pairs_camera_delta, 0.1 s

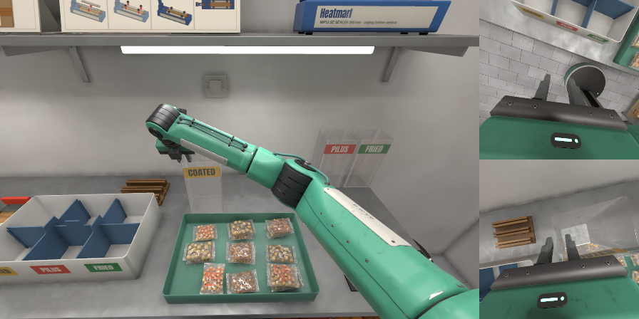R -198 -2 693, 0 46 89, 100 -1 1, 26. L -505 193 270, -2 73 68, 99 -10 14, 36. Base. Head -9 34. Camera 1438, 0 -82 -57

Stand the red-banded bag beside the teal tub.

R: position x=+8 y=-15 z=-29 rotation rx=-5.4 ry=+0.1 rz=+0.0 | L: position x=+0 y=+0 z=+0 rotation rx=+0.0 ry=+0.0 rz=+0.0 | base forward=+0 left=+0 turn_left=+0.0
